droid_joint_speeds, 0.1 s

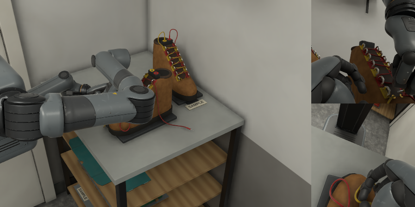R joints 74 30 -75 96 88 -83 -78, 509 29 100, 42 -18 -89, -81 36 -46, 0, tips 17 38 107, 24 52 109, 6 45 63, -13 42 57. L joints -7 13 -2 109 90 -45 -31, 538 104 84, 25 -85 -47, -80 9 -59, 3, tips 18 -32 108, 25 -60 109, 6 -44 75, -13 -41 67. Torso joints 664. Base. Camera -100 -944 951, 51 64 -58, 78 -62 0

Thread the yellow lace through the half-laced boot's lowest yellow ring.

[0.00, 0.01, 0.01, -0.05, 0.01, 0.00, -0.06, 1.00, 0.000, 0.000, 0.000, 0.000, 0.000, 0.000, 0.000, 0.000, 0.000, 0.000, 0.000, 0.000, -0.01, 0.02, -0.03, 0.00, 0.02, 0.03, -0.02, 0.97, 0.000, 0.000, 0.000, 0.000, 0.000, 0.000, 0.000, 0.000, 0.000, 0.000, 0.000, 0.000, 0.002, 0.000, 0.000, 0.00]
